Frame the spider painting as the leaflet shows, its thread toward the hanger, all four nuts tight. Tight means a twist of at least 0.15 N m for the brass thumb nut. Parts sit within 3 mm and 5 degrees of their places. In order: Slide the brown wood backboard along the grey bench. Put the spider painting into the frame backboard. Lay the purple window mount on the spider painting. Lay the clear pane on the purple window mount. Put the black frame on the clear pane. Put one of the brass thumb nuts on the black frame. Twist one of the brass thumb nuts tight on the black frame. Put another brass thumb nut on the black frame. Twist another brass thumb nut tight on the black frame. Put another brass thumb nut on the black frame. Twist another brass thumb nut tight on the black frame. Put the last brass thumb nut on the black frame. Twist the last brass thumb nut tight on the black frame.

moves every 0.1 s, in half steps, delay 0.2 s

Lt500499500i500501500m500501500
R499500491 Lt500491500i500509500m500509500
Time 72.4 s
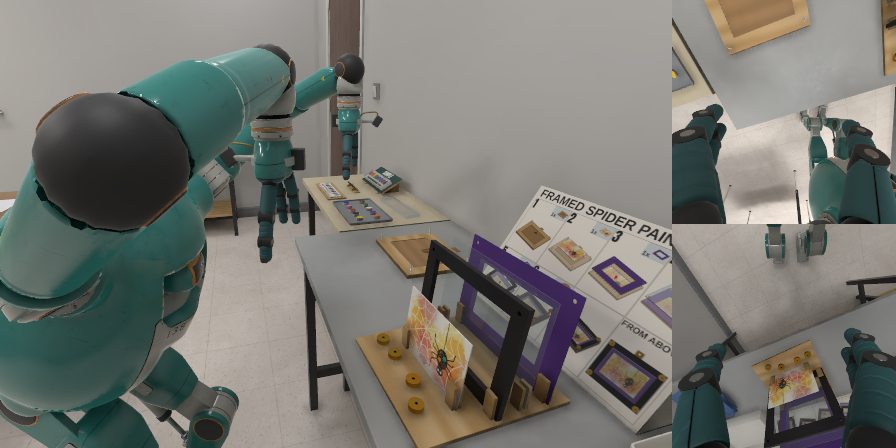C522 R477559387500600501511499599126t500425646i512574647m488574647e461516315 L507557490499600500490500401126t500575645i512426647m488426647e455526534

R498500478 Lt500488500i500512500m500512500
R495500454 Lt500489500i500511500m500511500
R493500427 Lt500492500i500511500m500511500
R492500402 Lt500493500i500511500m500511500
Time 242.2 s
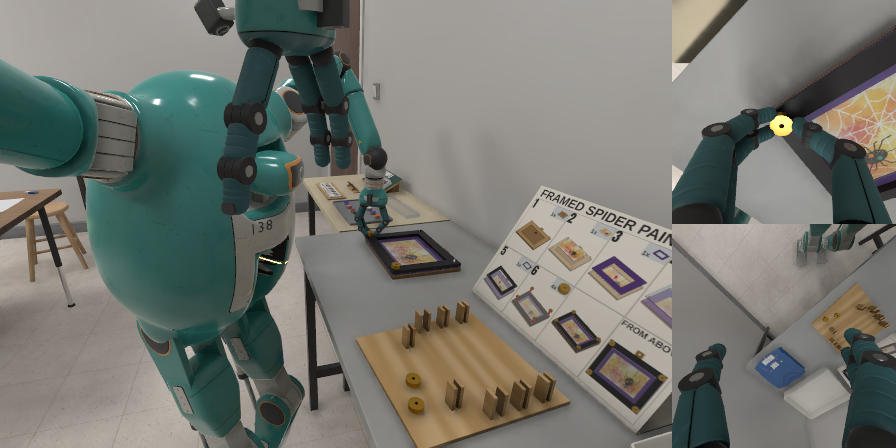C522 R491519326500600500542499591126t500425646i512574647m488574647e432496297 L527616527498600501583502444016t500517645i512484646m488483646e499495552

L499502498500588500500
L499502498500588500500
L498502501499588498500
L498500501497588499500
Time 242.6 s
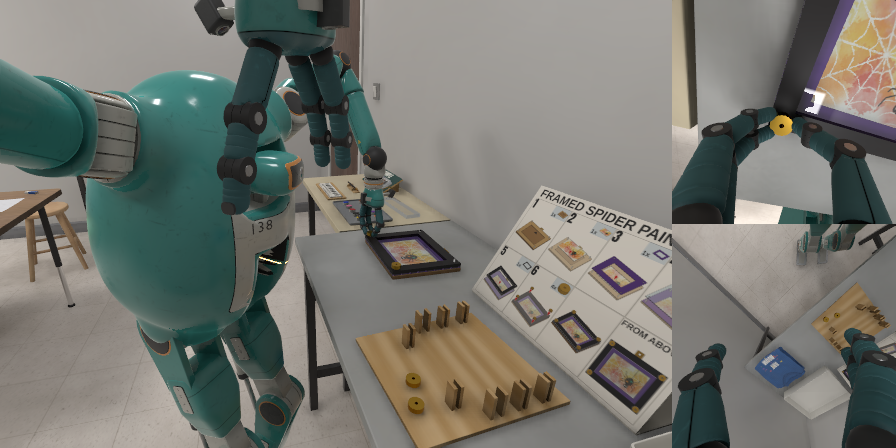C522 R491519326500600500542499591126t500425646i512574647m488574647e432496297 L527616527499600502531502405016t500516645i512484646m488483646e499495552

L500500500498588501500
L500502500500588500500
L498502501499588498500
L500500500497588499500
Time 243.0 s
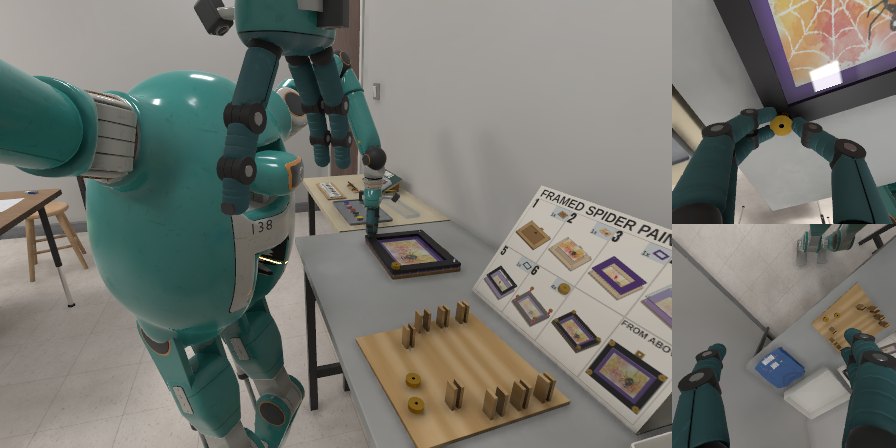C522 R491519326500600500542499591126t500425646i512574647m488574647e432496297 L527616527499600501467501406016t500516645i512484646m488483646e499495552

L500500500497588499500
L500502500499586498500
L500502500499588498500
L500502500500590500500
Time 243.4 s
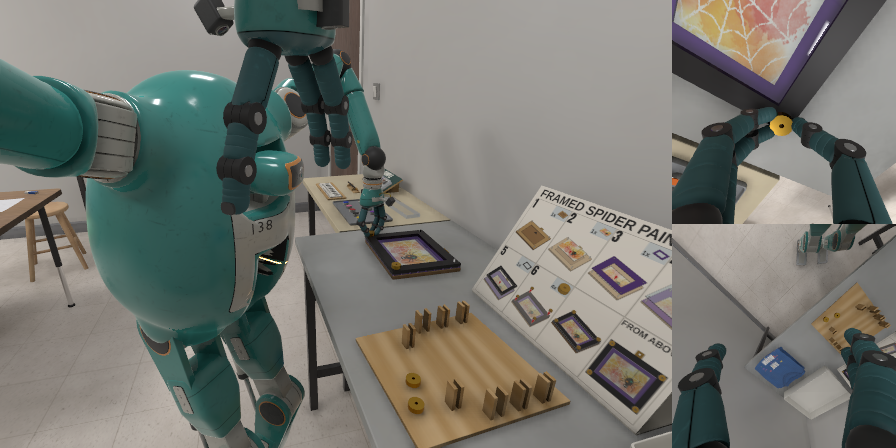C522 R491519326500600500542499591126t500425646i512574647m488574647e432496297 L526616527499600501417500445016t500516645i512484646m488483646e499494552

L503500501498590501500
L503502501498588501500
L502502499499586498500
L500502500499588498500
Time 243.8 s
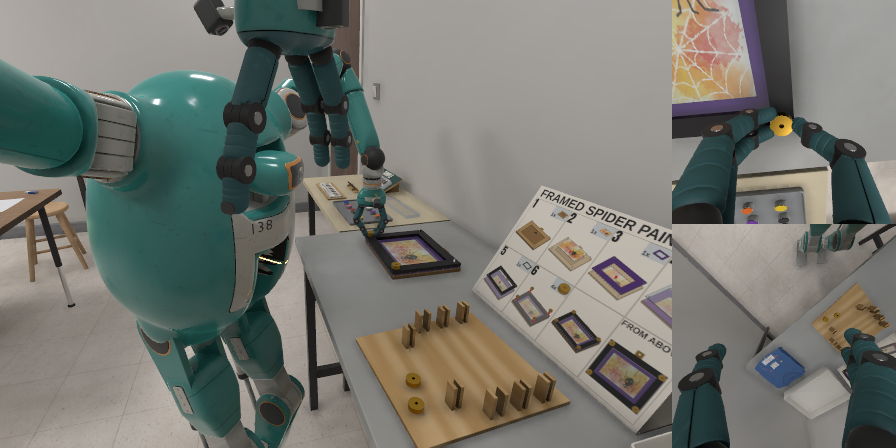C522 R491519326500600500542499591126t500425646i512574647m488574647e432496297 L526616527499600501400499508016t500516645i512484646m488483646e499494551

L502502499498570501500
L502502499498534501500
L501502497500508500500
hold
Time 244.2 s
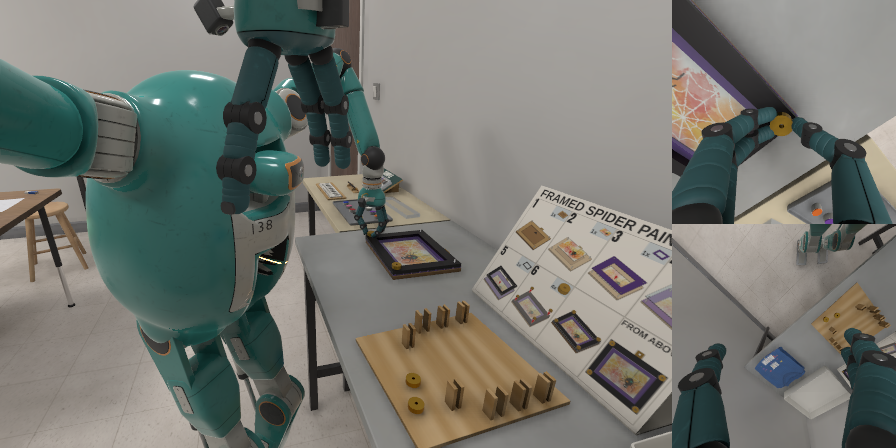C522 R491519326500600500542499591126t500425646i512574647m488574647e432496297 L527616527499600500419499558016t500517645i512484646m488483646e499494551

hold
hold
L500500500500500500500
hold
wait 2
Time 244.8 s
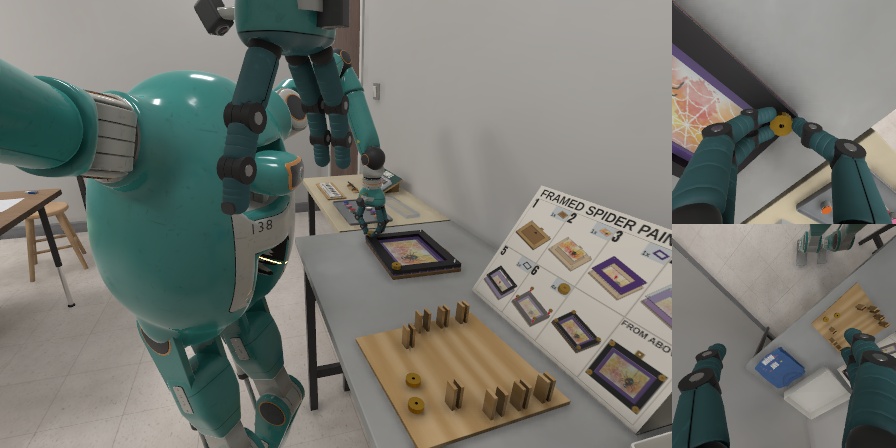C522 R491519326500600500542499591126t500425646i512574647m488574647e432496297 L527616527499600501420499559016t500516645i512484646m488483646e499494551

L502502499500498500500t500493498i500504499m500506498
L501502497t500499500i500501500m500501500
L499500498500496500500t500501500i500499500m500499500
L499500498500492500500t500502500i500497500m500497500
L499498498500474500500t500503499i500496500m500496500
L500496500500450500500t500503500i500496500m500496500
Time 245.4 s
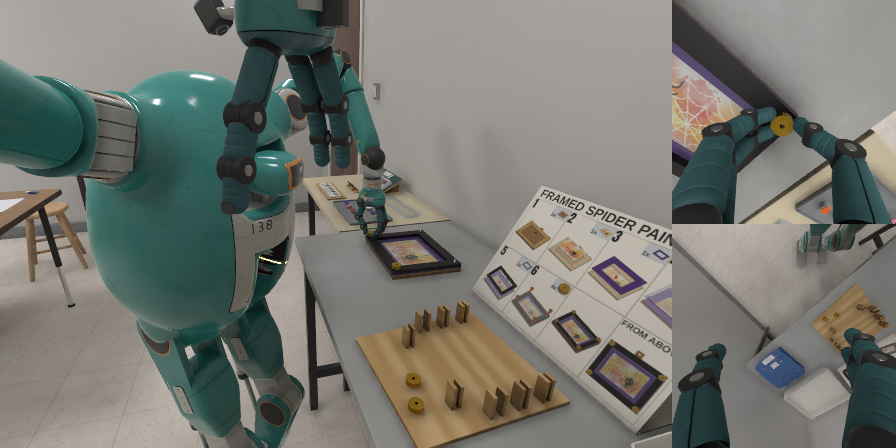C522 R491519326500600500542499591126t500425646i512574647m488574647e432496297 L527616527500600501418499557019t500519646i512483646m488482647e499494551

L500494500501420502500t500503500
L500496500499398503500t500503500i500498500m500499500
L501498497500386500500
L500500500500384500500
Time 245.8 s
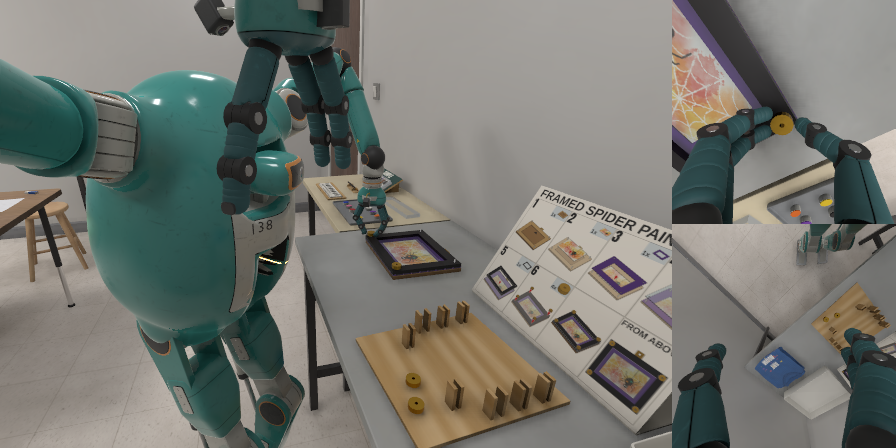C522 R491519326500600500542499591126t500425646i512574647m488574647e432496297 L526616527499600501401499516026t500522646i512479646m488478647e499493551

L500500500501386502500
L502500499501386502500
L502500499500384500500
L502500499500384500500
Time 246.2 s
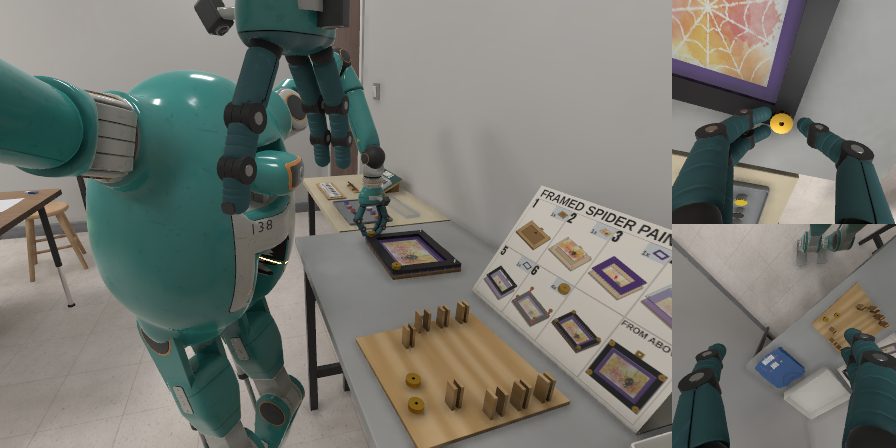C522 R491519326500600500542499591126t500425646i512574647m488574647e432496297 L527615527499600500423500436029t500523645i512478646m488478647e499493551

L502500499501384502500
L503500501501382502500
L503500501501384502500
L501500502500384500500
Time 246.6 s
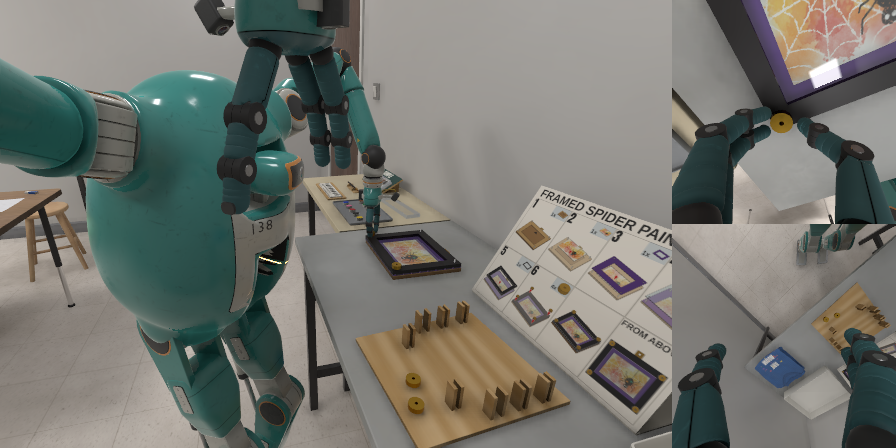C522 R491519326500600500542499591126t500425646i512574647m488574647e432496297 L527615526500600501498501400029t500524645i512478646m488478647e499493551

L501500502500384500500
L501500502501384502500e496504505
L502500503501382502500
L502500503501384502500
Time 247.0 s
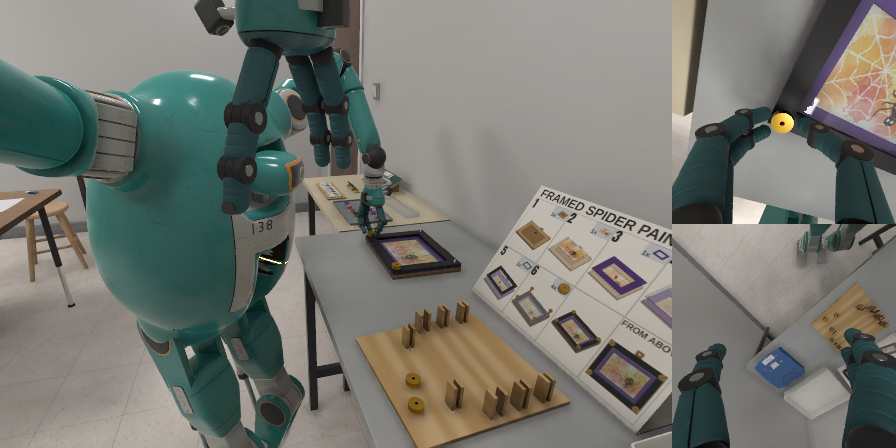C522 R491519326500600500542499591126t500425646i512574647m488574647e432496297 L527615527500600501575501434029t500524645i512478646m488478647e499493551

L498502504501384502500
L498500501502384499500
L498498501500384500500
L499500503501384502500
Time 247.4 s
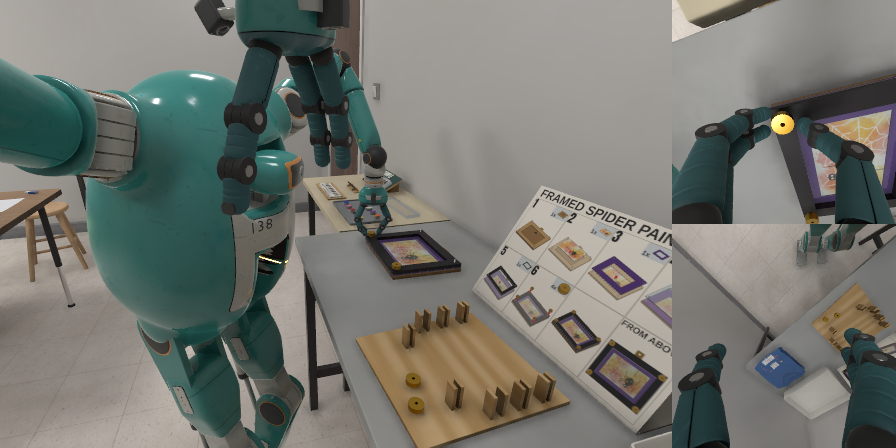C522 R491519326500600500542499591126t500425646i512574647m488574647e432496297 L527616528499600501599500514029t500524645i512478646m488478647e499493552

L499500503501384502500
L498500501500386500500
L498502501500384500500
L498504501501384502500
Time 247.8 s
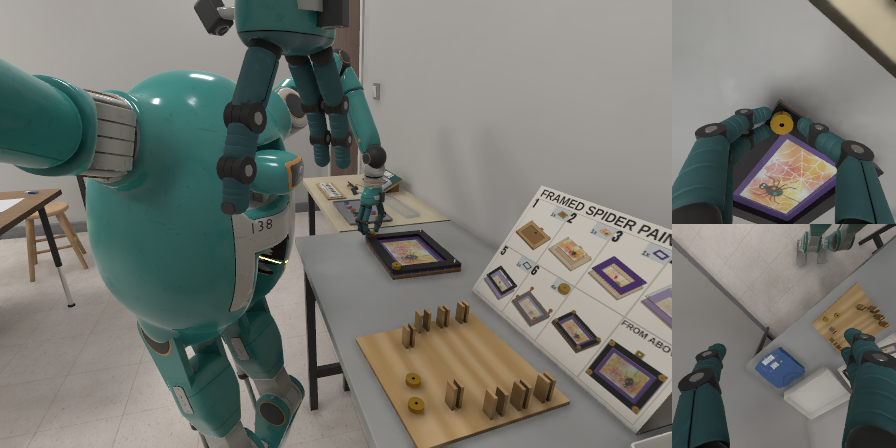C522 R491519326500600500542499591126t500425646i512574647m488574647e432496297 L527615528499600501554500584029t500524645i512478646m488478647e498493551

L497504499501382502500
L497504499500392500500
L497504499500434500500
L498502501500476500500
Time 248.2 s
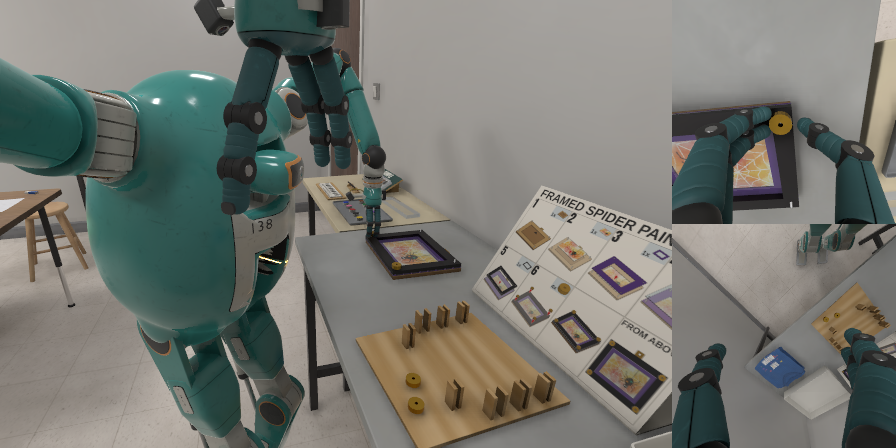C522 R491519326500600500542499591126t500425646i512574647m488574647e432496297 L527616528499600501472499596029t500524645i512478646m488478647e499493551

L500500500
hold
hold
L502506499
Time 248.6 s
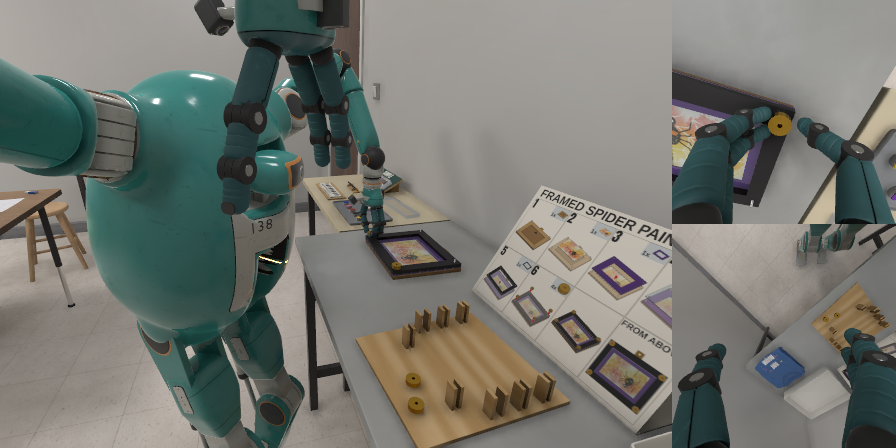C522 R491519326500600500542499591126t500425646i512574647m488574647e432496297 L526616528499600501453499588029t500524645i512478646m488478647e499494551

L503510501
L501508502
L499506503i500499501
Lm500499501
Li500498501
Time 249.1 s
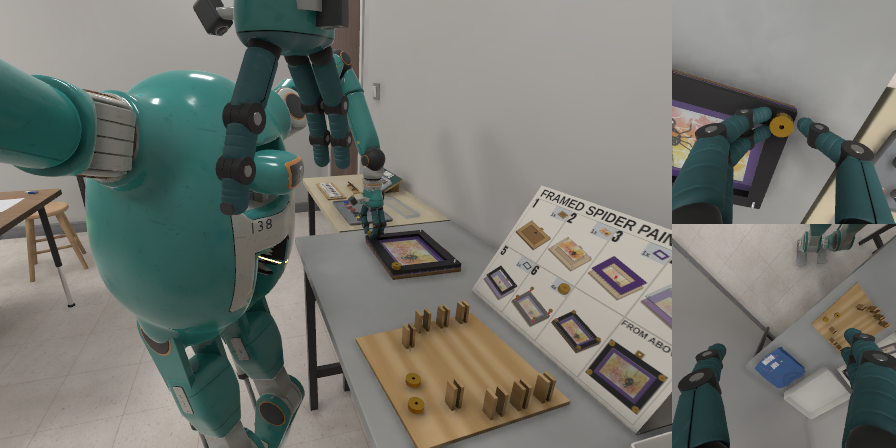C522 R491519326500600501542499591126t500425646i512574647m488574647e432496297 L527617528500600500454500589028t500524645i512479646m488478646e499494552

Lm500498501
hold
Lt500499500i500499501m500499501
L499500503t500496499i500502500m500502500
L499494503t500492498i500505499m500505499
L500494500t500490497i500508498m500508498
Lt500491497i500508498m500507498
Lt500493498i500508498m500507498
